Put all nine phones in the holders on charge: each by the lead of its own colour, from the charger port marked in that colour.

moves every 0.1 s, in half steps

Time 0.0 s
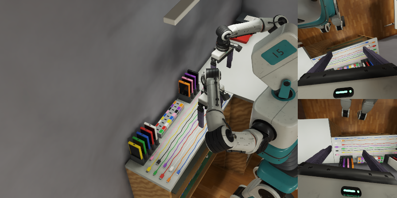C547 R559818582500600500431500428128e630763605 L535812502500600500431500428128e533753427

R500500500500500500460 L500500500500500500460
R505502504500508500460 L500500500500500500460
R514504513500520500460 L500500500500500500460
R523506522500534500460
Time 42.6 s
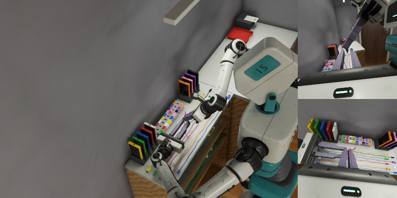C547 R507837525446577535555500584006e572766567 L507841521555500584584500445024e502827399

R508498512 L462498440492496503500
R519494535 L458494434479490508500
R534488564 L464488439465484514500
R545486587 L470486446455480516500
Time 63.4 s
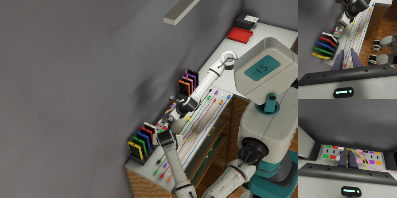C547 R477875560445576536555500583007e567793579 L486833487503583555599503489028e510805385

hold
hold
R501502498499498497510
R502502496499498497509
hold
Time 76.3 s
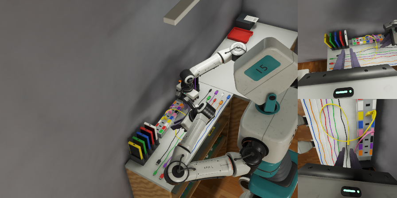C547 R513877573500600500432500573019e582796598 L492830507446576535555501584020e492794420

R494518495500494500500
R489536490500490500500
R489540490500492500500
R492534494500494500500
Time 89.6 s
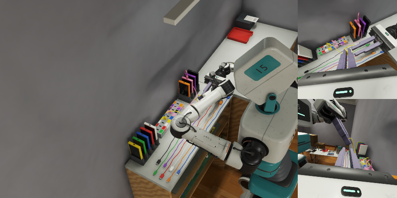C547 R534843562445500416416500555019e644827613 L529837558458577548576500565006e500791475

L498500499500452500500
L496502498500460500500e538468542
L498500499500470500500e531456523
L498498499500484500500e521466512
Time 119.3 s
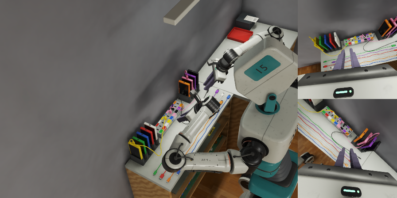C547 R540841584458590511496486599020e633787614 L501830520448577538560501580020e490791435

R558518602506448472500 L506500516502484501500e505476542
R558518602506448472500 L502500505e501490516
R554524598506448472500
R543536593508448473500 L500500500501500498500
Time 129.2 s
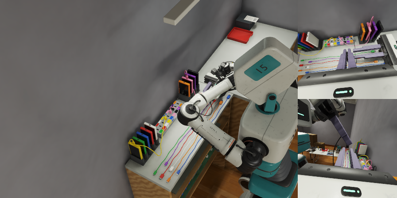C547 R534842562445500417417500555019e643820615 L529836558446576535554500584006e509782484

B500500496
B500500485
B500500470
R504500502 L504500502 B500500455
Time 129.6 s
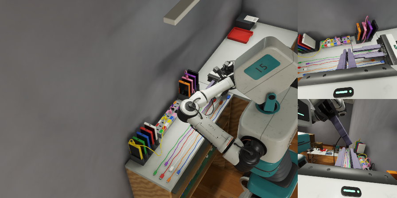C547 R539842566440501420420500560019e649820614 L533837563448577538560500580006e509782489

B500500443
L502500501 B500500435
R502500501 B500500431
B500500430
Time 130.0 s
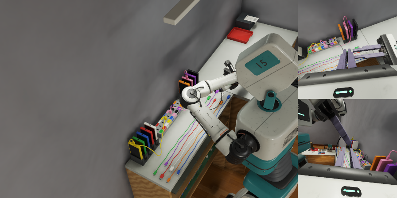C547 R557842579425501434434500575019e673820604 L551837576457577548574500567006e513782508

B500500434
B500500441
R498500499 L500500500 B500500452
B500500466
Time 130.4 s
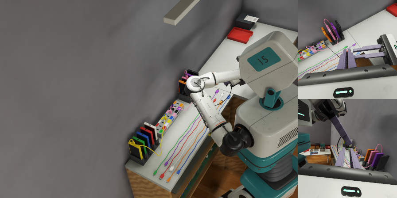C547 R574842586415500447447500585019e694820590 L568837585465576554584501554006e519782525

L498500499 B500500482
hold
R496500498
hold
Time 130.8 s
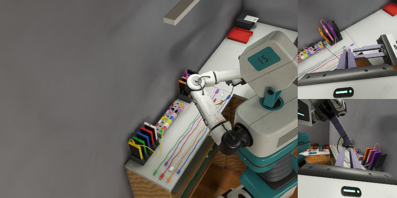C547 R576842587414500449449500586019e697820588 L569837585466576555585500552006e520782528

L500500500
hold
hold
hold
L496482522500492500500
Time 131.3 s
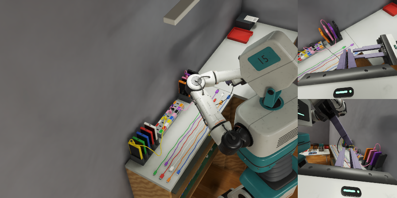C547 R576842587414500449449500586019e697820588 L569837585466577555585500552006e520782528

L488464545500484500500e528472502
L470458563500478500500e532460497
L450462574502472501500
L427478576503470499500
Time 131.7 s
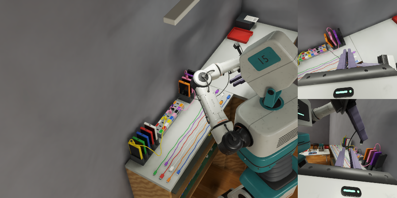C547 R576842587414500449449500586019e697820588 L561828600456577547574501568006e527776528

L412496571503472499500
L406504564502472501500
L411504558502474501500
L432504548502480501500
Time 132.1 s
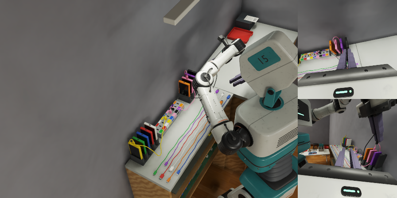C547 R576842587414500449449500586019e697820588 L544828612449577538560500580006e529780530

L452502533502486501500
L475500515
hold
L500502500
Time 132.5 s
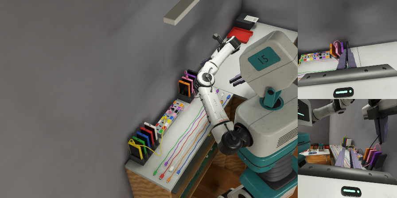C547 R576842587414500449449500586019e697820588 L538828617446577535555500584006e531781532

hold
hold
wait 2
L476504518
L455512534
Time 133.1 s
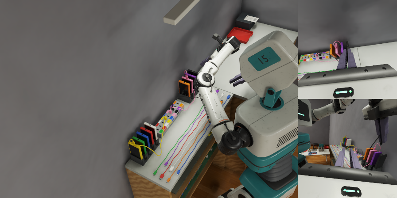C547 R576842587414500449449500586019e697820588 L536829618446576535555500584006e531782532

L447526537
L454536534
L462544524
L472548518
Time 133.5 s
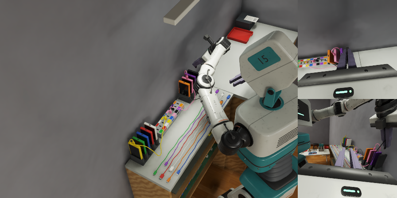C547 R576842587414500449449500586019e697820588 L526836625446577535555500584006e531788533

L480540510
L486528507
L494514504
hold
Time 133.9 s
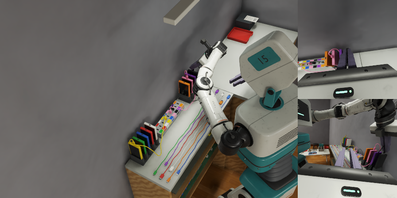C547 R576842587414500449449500586019e697820588 L523843627446577535555500584006e530791534

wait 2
L500500500
L500504500
L500508500
L500510500
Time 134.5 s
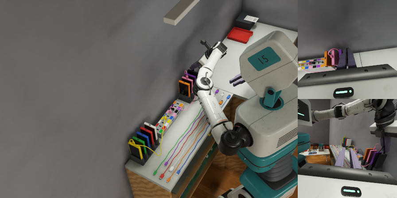C547 R576842587414500449449500586019e697820588 L523843627446576536555500584006e529792534

L500512500
L501516498
L503520499
L503524499
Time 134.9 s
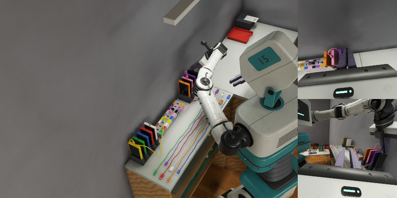C547 R576842586414500449449500586019e697820588 L523844627445576536555499584006e529792534

L504524497
L504524497
L505530498
L506534496
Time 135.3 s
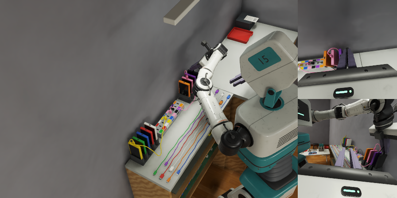C547 R576842586414500449449500586019e697820588 L523845627445575537555499584006e529793534

L506538496
L508544497494500495500
L498504504500500500500
hold
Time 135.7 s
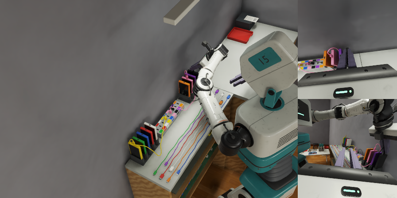C547 R576842586414500449449500586019e697820588 L523845627444574537555499584006e529792534

L496504503
hold
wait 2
L500500500
hold
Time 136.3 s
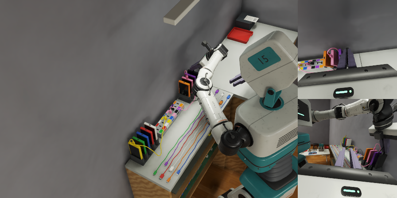C547 R576842587414500449449500586019e697820588 L523845627444574537555499584006e529792534

hold
hold
L499500502500500500510
L499500502500500500509
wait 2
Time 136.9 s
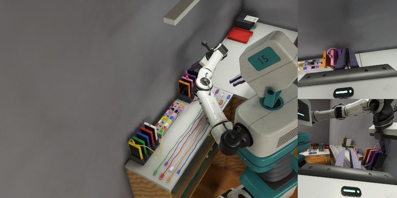C547 R576842587414500449449500586019e697820588 L523845627444574537555499584016e529792534

hold
L511488492
L525468481
L541444468
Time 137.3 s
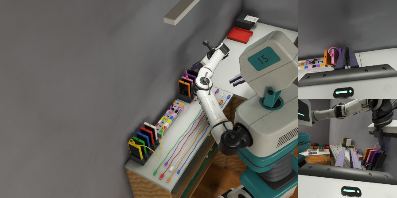C547 R576842587414500449449500586019e697820588 L524843626444574537555499584015e528790533

L556430455498502499505
L564436437498510499500
L562456419498520499500
L556476403496528498500
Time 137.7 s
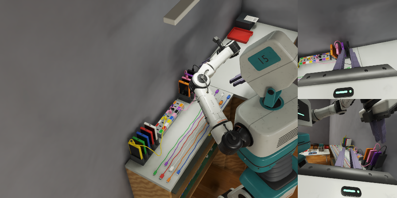C547 R576842587414500449449500586019e697820588 L537830615447574541560499580020e523780528

L553490397495534497500
L551496396495534497500
L550496397496534498500
L542496414496528498500
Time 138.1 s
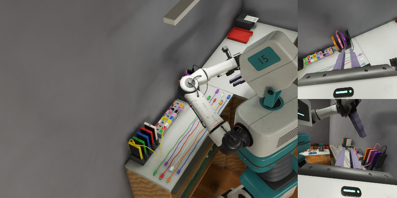C547 R576842587414500449449500586019e697820588 L548827593459575551577499563020e510775519

L530498437494520499500
L519502465496512500500
L509502486
hold
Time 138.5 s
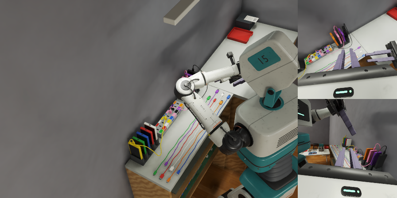C547 R576842587414500449449500586019e697820588 L554826581466576555585500552020e507774516

L500500500498500499500
hold
hold
B500500504
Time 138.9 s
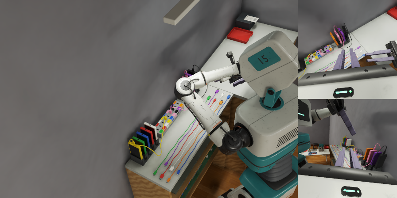C547 R576842587414500449449500586019e697820588 L554826581466577555585500552020e507775516

B500500516
B500500532
R496500498 L496500498 B500500547
B500500559
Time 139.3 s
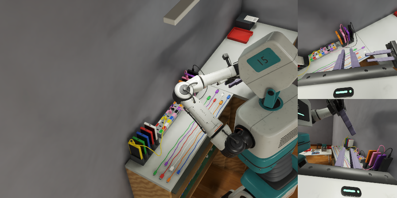C547 R567842583419500441441500581019e688820595 L545826576462577551580501559020e504775507

B500500566
B500500570
B500500569
B500500564
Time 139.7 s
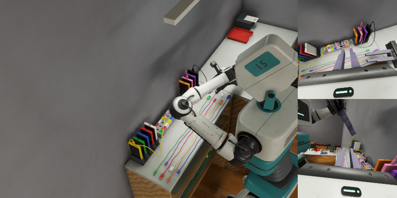C547 R547842572433500426426500567019e663820609 L527826560452577542567500575020e501775484

R500500500 B500500556
B500500544
B500500530
B500500514
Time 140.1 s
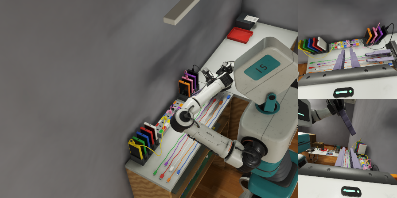C547 R535842562444501417417500556019e645820615 L517826548447577536556500583020e502775469

R503500504 L502500501
hold
hold
hold
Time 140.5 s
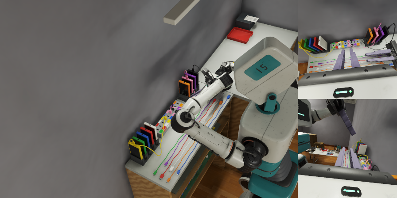C547 R535842563444500417417500556019e644820615 L517826548446577535555500583020e502775469

R508496512508506493500 L488502479
R517492525517510483500 L476506458
R527488537526516472500 L464508435
R532486546533520467500 L455510422
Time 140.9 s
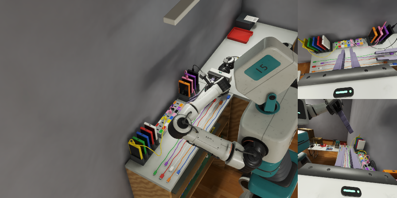C547 R537841566440512421420502560019e652814614 L513827542446577535555500583020e498776460

R536484550537522464500 L454510419
R537484553537522462500 L458510425500498500500
R538484555538522460500 L467508443
R537486557538524460500 L478506461
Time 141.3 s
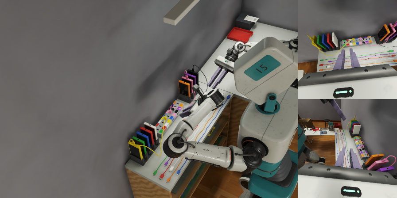C547 R546837579438553443434503575019e663806611 L503829524446576536555500584020e493781441

R535488558538524460500 L489504482
R533494562538520460505
R521514569538506460500
R508536577538492460500
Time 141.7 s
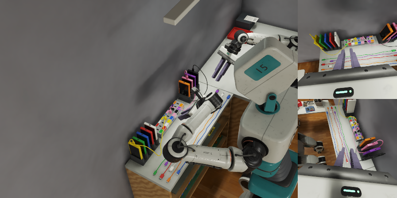C547 R553836592451582470445498583024e658802612 L502830522446576535555500584020e492782438

R497560573537476464500e414474519
R488578563534466465500e411484516
R487594547532464464500e406492512
R486606529529464465500
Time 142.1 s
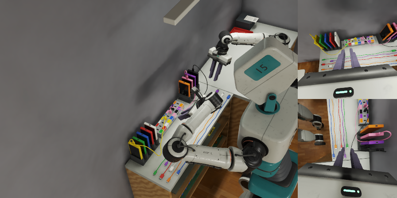C547 R552848605476596484430495571024e639799616 L502830522446577535555500584020e493782438

R487606518528468469500
R490602511523474475500
R493584506513484486500
R497562501
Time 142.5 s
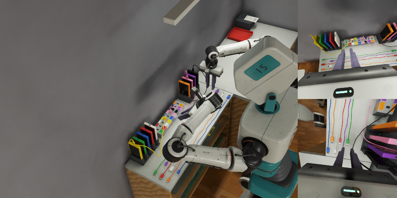C547 R549872609500600500415500553024e624802616 L501830522446577535555500584020e492782438

R501532498
R501510498
hold
hold
hold
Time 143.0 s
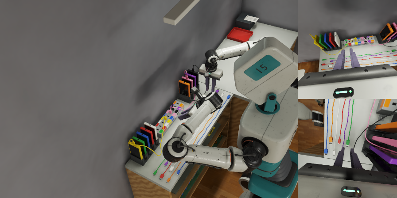C547 R549876609500600500415500553024e624804616 L502830522446577535555500584020e492782438

R496520494500502500500
R495538487500504500500
R495542487500504500500
R497536492
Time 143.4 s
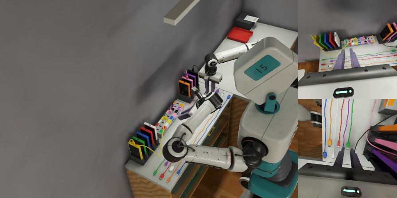C547 R549883607500600500416500555024e623806616 L502830522446577535555500584020e492782438

R497532496
R498526499
R500516500
hold
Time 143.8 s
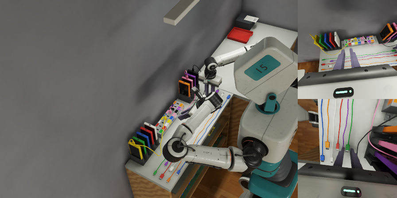C547 R548888607500600500416500555024e622808616 L502830522446577535555500584020e492782438

R500504500500502500476
hold
hold
hold
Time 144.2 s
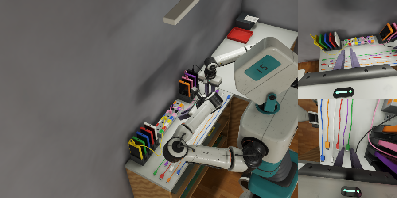C547 R548888607500600500417500556023e622808616 L502830522446577535555500584020e492782438

hold
R499504502
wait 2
R499476502
R501444498498500504500e513474501 Le500500500
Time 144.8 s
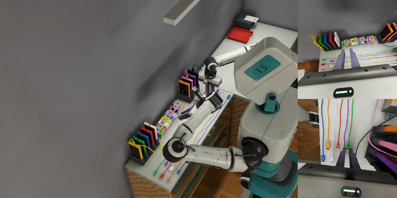C547 R549887606500600500417500556015e622808616 L502830522446577535555500584020e492782438

R510412487488500508500e536468503
R521396474478500514500e560474504
R520394463468500521500e565484502
R513404453461498522500e564490499
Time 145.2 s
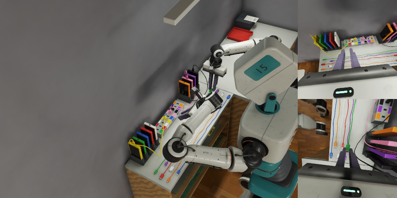C547 R551865602489598486417499556015e633802617 L502830522446577535555500584020e493782438

R495430445457498526500
R480454440453500529500
R471470438452500528500
R467476438453498529500
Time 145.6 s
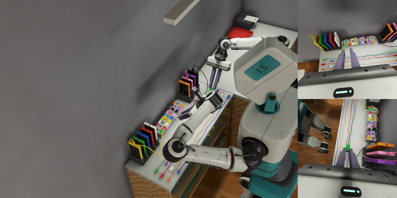C547 R548853589471584455417500555015e643804616 L502830522446577535555500584020e492782438

R465478437454500532500
R467478438453500531500 L504500502500500500505
R467478438453500529500 L520498518e505484527
R467478438453500529500 L540494536
